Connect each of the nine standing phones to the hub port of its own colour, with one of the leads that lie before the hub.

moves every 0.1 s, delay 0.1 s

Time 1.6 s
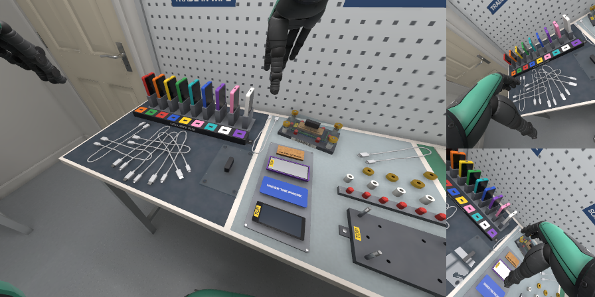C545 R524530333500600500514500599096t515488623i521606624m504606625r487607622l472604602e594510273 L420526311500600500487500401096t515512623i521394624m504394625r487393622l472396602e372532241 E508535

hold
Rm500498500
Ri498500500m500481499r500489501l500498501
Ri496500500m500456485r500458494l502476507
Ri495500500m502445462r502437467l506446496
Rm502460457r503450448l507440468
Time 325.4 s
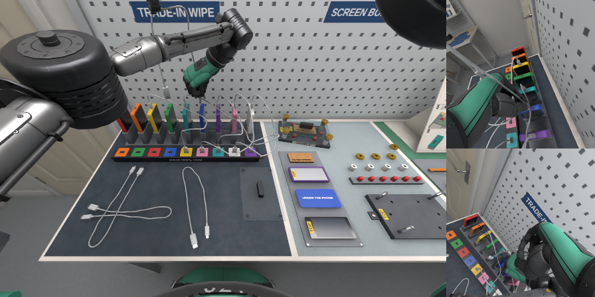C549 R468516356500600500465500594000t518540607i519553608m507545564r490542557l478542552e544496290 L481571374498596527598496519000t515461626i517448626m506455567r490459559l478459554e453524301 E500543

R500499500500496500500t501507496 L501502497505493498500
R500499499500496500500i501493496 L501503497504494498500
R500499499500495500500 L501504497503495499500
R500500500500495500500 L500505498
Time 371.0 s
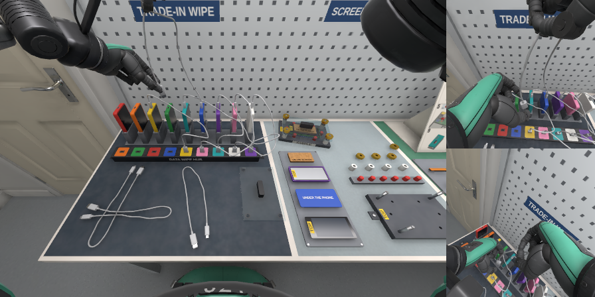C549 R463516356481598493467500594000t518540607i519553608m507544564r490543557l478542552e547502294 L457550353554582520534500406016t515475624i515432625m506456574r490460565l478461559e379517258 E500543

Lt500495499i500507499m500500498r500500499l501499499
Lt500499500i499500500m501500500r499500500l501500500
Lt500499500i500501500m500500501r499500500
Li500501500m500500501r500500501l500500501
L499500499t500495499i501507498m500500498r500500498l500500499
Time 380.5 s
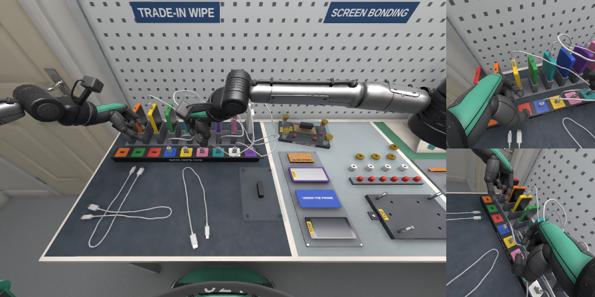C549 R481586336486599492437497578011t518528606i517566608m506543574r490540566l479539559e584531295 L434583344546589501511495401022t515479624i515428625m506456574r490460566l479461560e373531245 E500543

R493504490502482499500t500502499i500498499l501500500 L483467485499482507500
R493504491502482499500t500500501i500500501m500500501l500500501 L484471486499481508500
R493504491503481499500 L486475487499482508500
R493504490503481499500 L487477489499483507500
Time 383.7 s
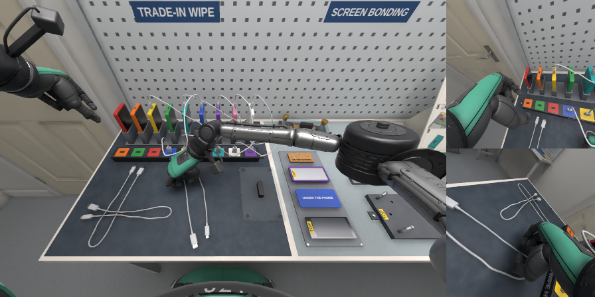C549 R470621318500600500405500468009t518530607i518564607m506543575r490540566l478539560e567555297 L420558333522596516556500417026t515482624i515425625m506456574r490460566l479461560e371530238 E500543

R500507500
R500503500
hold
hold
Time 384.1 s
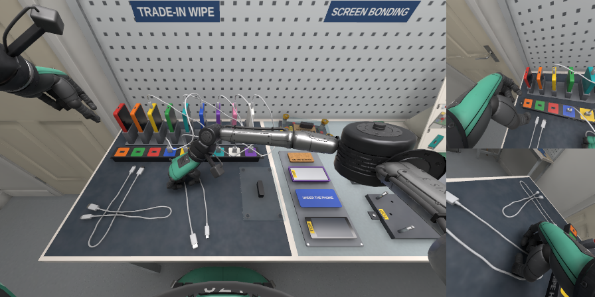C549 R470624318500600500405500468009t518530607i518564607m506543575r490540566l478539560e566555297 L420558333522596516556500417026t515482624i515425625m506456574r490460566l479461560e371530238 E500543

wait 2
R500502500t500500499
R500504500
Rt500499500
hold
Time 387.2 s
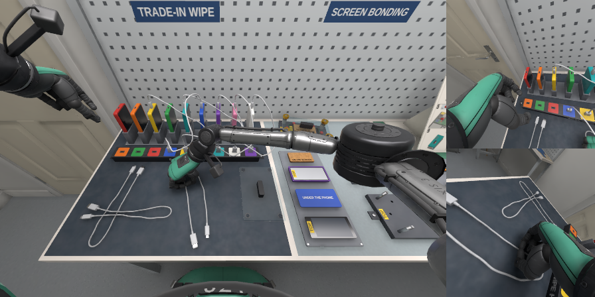C549 R470624318500600500405499468000t517540606i519553607m506543569r491540561l479539556e566556297 L420558333522596516556500417026t515482624i515425625m506456574r490460566l479461560e372530238 E500543

R502503500m500500497r499501498l500501498
R502500500m500500497
R502497500m500501498
R501493500m500501498r500501499l500501499
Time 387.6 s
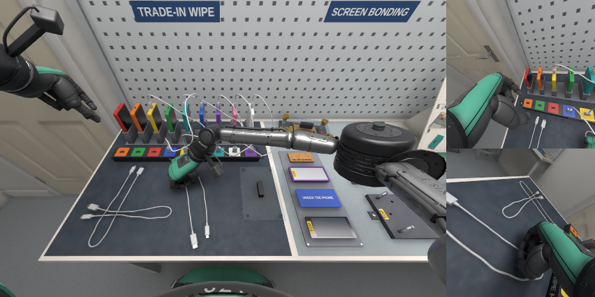C549 R470624318500600500405500468000t517540607i519553608m507544566r490541558l478540553e566556297 L420558333523596516556500417026t515482624i515425625m506456574r490460566l479461560e372530238 E500543

R500489500
R500486499r500501499
R500483498r500501499
R501477492500503501500
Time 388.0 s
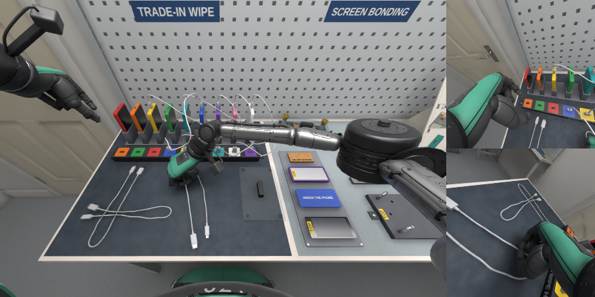C549 R470619317500600500405500468000t517539607i519552608m507545564r490542557l478541553e567554297 L420558333522596516556500417026t515482624i515425625m506456574r490460566l479461560e372530238 E500543

R501472486500505502500
R502465479499507503500e520480500
R503459475499509502500e521474500
R507457471499511501500e523471498
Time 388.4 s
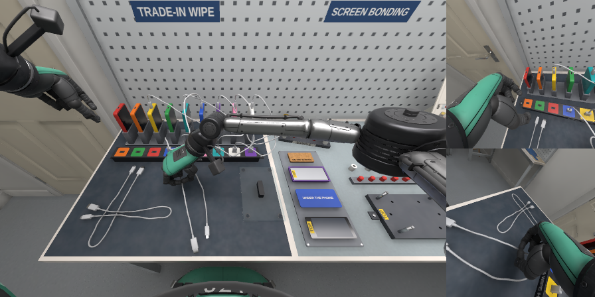C549 R470607311497600500403497475000t517539607i519552608m507545564r490542557l478541552e572549297 L420558333523596516556500417026t515482624i515425625m506456574r490460566l479461560e371530238 E500543

R509459467499511501500e524473496
R511460465499512500500e522471495
R513461465499513500500e519471494
R513459468499514500500
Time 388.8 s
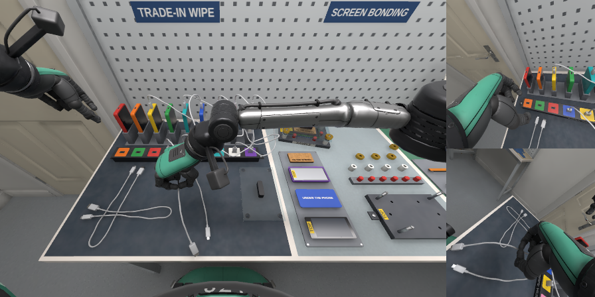C549 R474590298496600500400496492000t517539607i519552608m507545564r490542557l478541552e582537296 L420558333523596516556500417026t515482624i515425625m506456574r490460566l479461560e371530238 E500543

R511456473499515501500
R508452484500516502500
R505449495500516503500
R502449506500516504500e508473492
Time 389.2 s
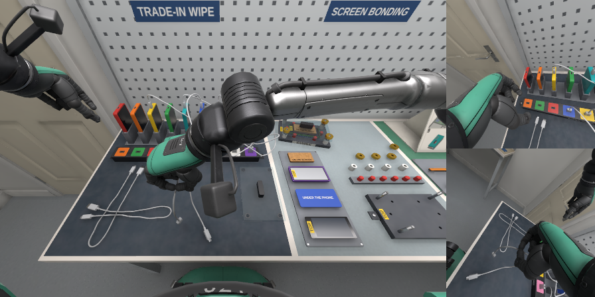C549 R478571290494600502401493513000t517539607i519552608m507544564r490542557l478541552e588525293 L420558333523596516556500417026t515482624i515425625m506456574r490460566l479461560e371530238 E500543

R500450513501515505500
R499453516501514505500
R498458516501513505500
R498463515501511505500
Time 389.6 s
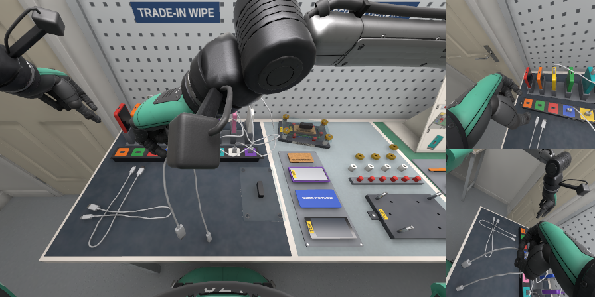C549 R477552295488599506407486534000t517539607i519552608m507544564r490542557l478541552e591516290 L420558333522596516556500417026t515482624i515425625m506456574r490460566l479461560e371530238 E500543

R498468513501509504500
R499473510501508503500e498486496
R499478508501507502500e498486496
R499484505501505502500
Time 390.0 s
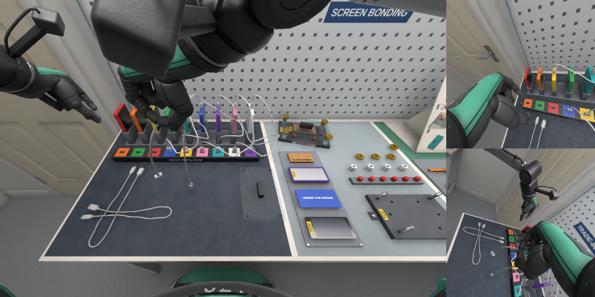C549 R477539300483598509413481545000t517539607i519552608m507544564r490542557l478541552e590511288 L420558333522596516556500417026t515482624i515425625m506456574r490460566l479461560e371530238 E500543

R499489504
R500494502500501501500
hold
hold
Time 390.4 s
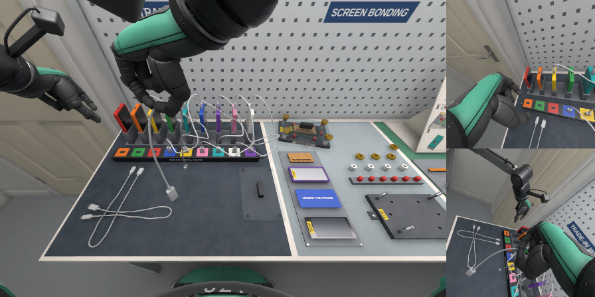C549 R476535301482598510415479548000t517539607i519552608m507544564r490542557l478541552e590508288 L420558333522596516556500417026t515482624i515425625m506456574r490460566l479461560e372530238 E500543

hold
hold
hold
hold
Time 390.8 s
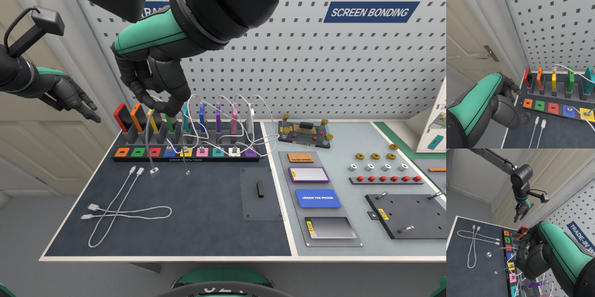C549 R476535301482598510415479548000t517539607i519552608m507544564r490542557l478541552e590508287 L420558333522596516556500417026t515482624i515425625m506456574r490460566l479461560e371530238 E500543

R500500500
hold
hold
hold
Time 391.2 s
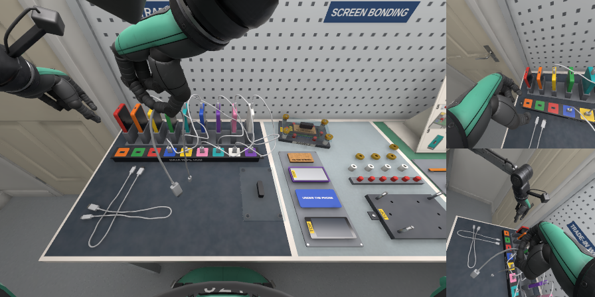C549 R476535301482598510415479548000t517539607i519552608m507544564r490542557l478541552e590508287 L420558333522596516556500417026t515482624i515425625m506456574r490460566l479461560e371530238 E500543

hold
hold
hold
hold
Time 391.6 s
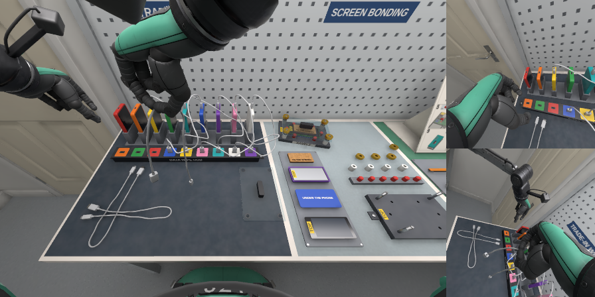C549 R476535301482598510415479548000t517539607i519552608m507544564r490542557l478541552e590508287 L420558333522596516556500417026t515482624i515425625m506456574r490460566l479461560e371530238 E500543

hold
hold
hold
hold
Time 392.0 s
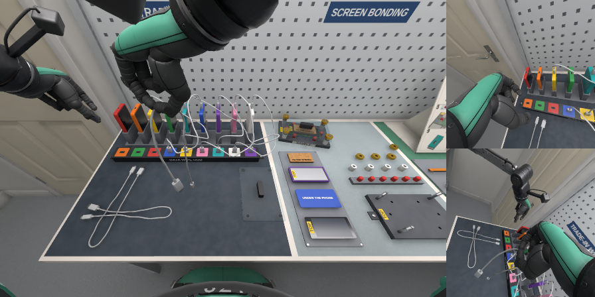C549 R476535301482598510415479548000t517539607i519552608m507544564r490542557l478541552e590508287 L420558333522596516556500417026t515482624i515425625m506456574r490460566l479461560e371530238 E500543

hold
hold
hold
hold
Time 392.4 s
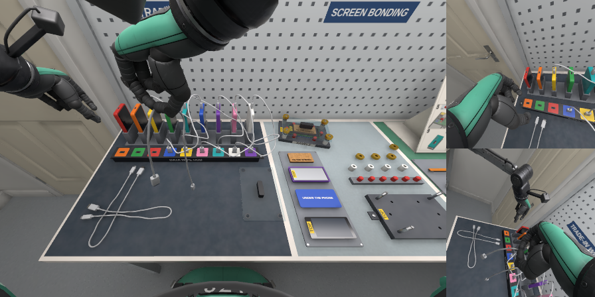C549 R476535301482598510415479548000t517539607i519552608m507544564r490542557l478541552e590508287 L420558333522596516556500417026t515482624i515425625m506456574r490460566l479461560e371530238 E500543

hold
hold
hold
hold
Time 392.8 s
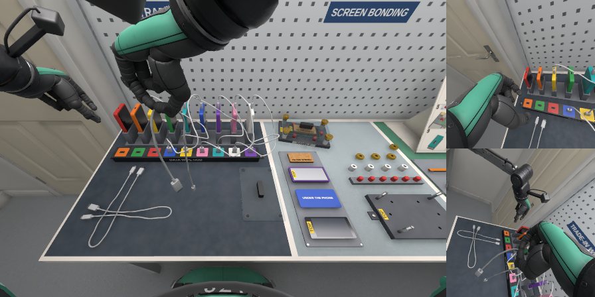C549 R476535301482598510415479548000t517539607i519552608m507544564r490542557l478541552e590508287 L420558333522596516556500417026t515482624i515425625m506456574r490460566l479461560e371530238 E500543

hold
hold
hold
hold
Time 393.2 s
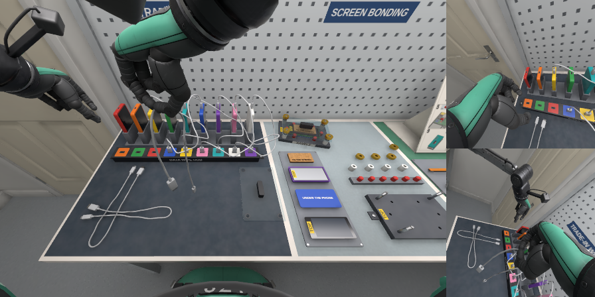C549 R476535301482598510415479548000t517539607i519552608m507544564r490542557l478541552e590508287 L420558333522596516556500417026t515482624i515425625m506456574r490460566l479461560e371530238 E500543

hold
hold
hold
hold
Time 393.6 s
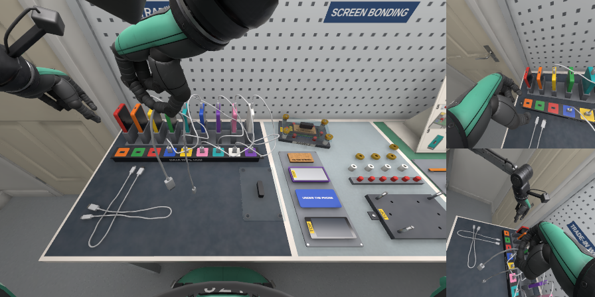C549 R476535301482598510415479548000t517539607i519552608m507544564r490542557l478541552e590508287 L420558333522596516556500417026t515482624i515425625m506456574r490460566l479461560e371530238 E500543

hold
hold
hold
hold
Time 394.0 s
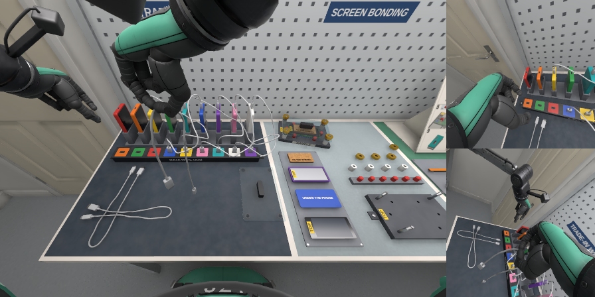C549 R476535301482598510415479548000t517539607i519552608m507544564r490542557l478541552e590508287 L420558333522596516556500417026t515482624i515425625m506456574r490460566l479461560e371530238 E500543

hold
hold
R498495503501501501500
R495489507501502501500
R492482512502503502500
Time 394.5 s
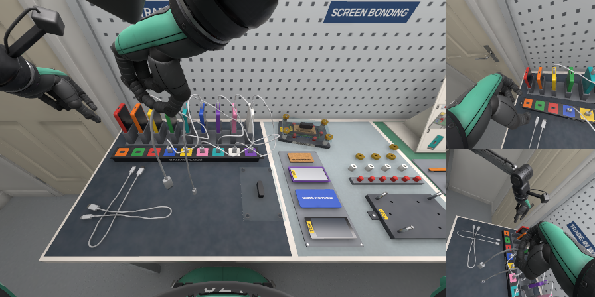C549 R476535302481598511415479549000t517539607i519552608m507544564r490542557l478541552e590508288 L420558333522596516556500417026t515482624i515425625m506456574r490460566l479461560e371530238 E500543

R489476516502503503500
R486470521503504504500
R484465524504505504500
R483463525504505504500e480484501
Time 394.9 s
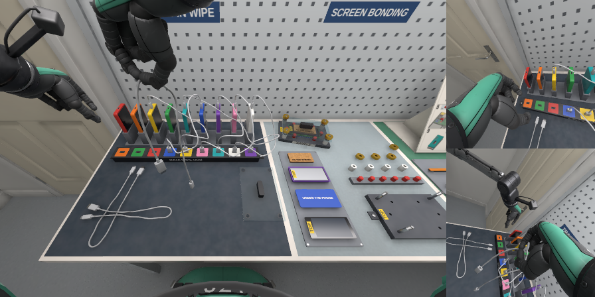C549 R472526308478597514418474552000t517539607i519552608m507544564r490542557l478541552e585505289 L420558333522596516556500417026t515482624i515425625m506456574r490460566l479461560e371530238 E500543

R482462526504505504500e479483500
R482462526504505505500
R481463527504505505500
R480467528504506505500
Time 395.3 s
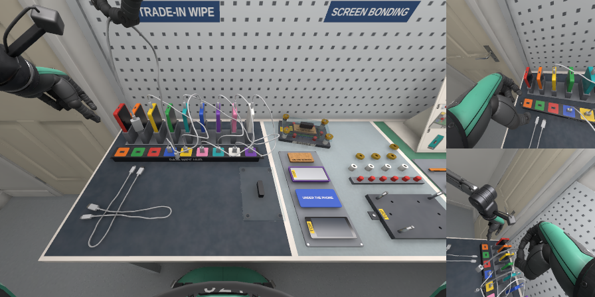C549 R465510319475594521424467556000t517539607i519552608m507544564r490542557l478541552e577499289 L420558333522596516556500417026t515482624i515425625m506456574r490460566l479461560e372530238 E500543

R479470531505507506500
R477475534505507506500
R476480536505507507500
R475486535505507507500e472495500
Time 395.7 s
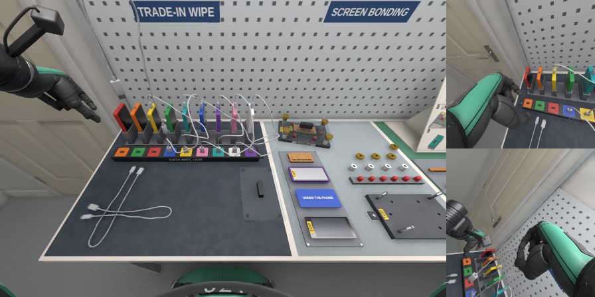C549 R456498332470591529431459560000t517539607i519552608m507544564r490542557l478541552e565495290 L420558333522596516556501417026t515482624i515425625m506456574r490460566l479461560e371530238 E500543

R476490534506507506500 L502500500
R479492531505506505500 L511502499500498500500
R482493527504506505500 L521504498500496500500
R485495522504505505500 L528506499500495500500e505488519
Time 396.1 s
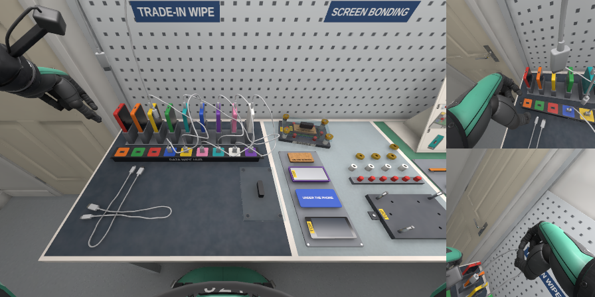C549 R447493346467587537440450563000t517539607i519552608m507544564r490542557l478541552e554494290 L422558333522596516557500418026t515482624i515425625m506456574r490460566l479461560e372529239 E500543

R488496518503504504500 L529505499500495500500e506485522
R492498513502503503500 L524504499500496500500
R494498509502502502500e492496497 L516503499500497500500
L508502499
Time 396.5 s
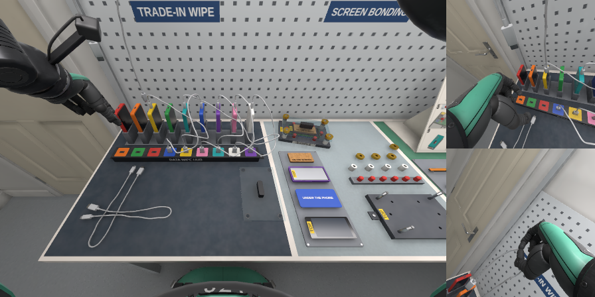C549 R441491354464583542447445564000t517539607i519552608m507544564r490542557l478541552e546495290 L432561333521596518563501422026t515482624i515425625m506456574r490460566l479461560e374524247 E500543

L503500499
R500500499
hold
hold
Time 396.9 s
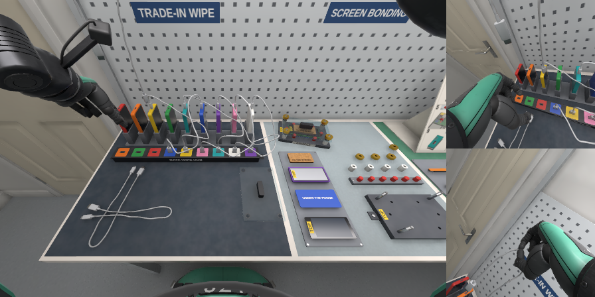C549 R441491356464582544448443564000t517539607i519552608m507544564r490542557l478541552e545494290 L435562333521596518564501423026t515482624i515425625m506456574r490460566l479461560e375523249 E500543

hold
hold
hold
hold
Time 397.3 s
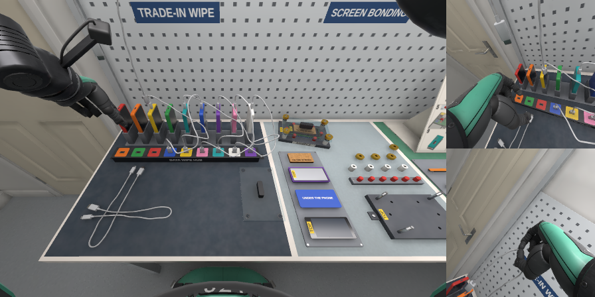C549 R440491356464582544448443564000t517539607i519552608m507544564r490542557l478541552e545494290 L435562333521596518563501423026t515482624i515425625m506456574r490460566l479461560e374523249 E500543

hold
B500503500
B500511500
B499521500
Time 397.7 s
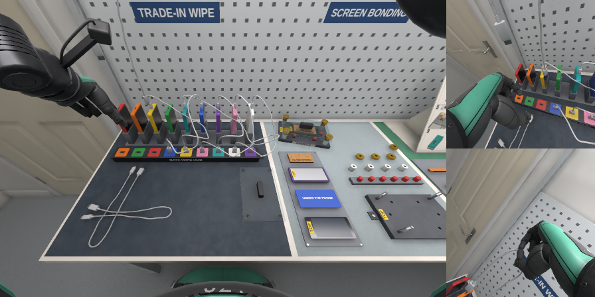C549 R440491356464582544448443564000t517539607i519552608m507544564r490542557l478541552e545494290 L435561333521596518563501423026t515482624i515425625m506456574r490460566l479461560e374523249 E500543

B499532500
B499540500
B499547500
B499550499
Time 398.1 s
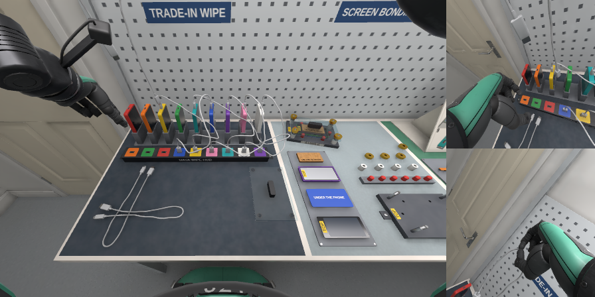C549 R441491356464582544448443564000t517539607i519552608m507544564r490542557l478541552e545494290 L434561333521596518563501423026t515482624i515425625m506456574r490460566l479461560e374523249 E500543

B499551499
R501499500 B499550500
B498547500
B498541500
